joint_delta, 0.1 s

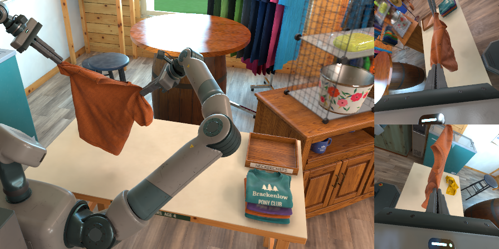R joints 143 45 -121 85 -20 68 -65, 605 -175 411, 14 74 -66, 98 0 22, 3. L joints 133 41 -83 79 -54 88 -47, 597 174 503, 34 -56 -75, -91 2 -42, 3. Torso joints 527. Base. Camera -510 -613 1045, 81 19 -55, 24 -97 2

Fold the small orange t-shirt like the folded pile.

R562474494498433520531502 L491528500556492471528498 B500500500
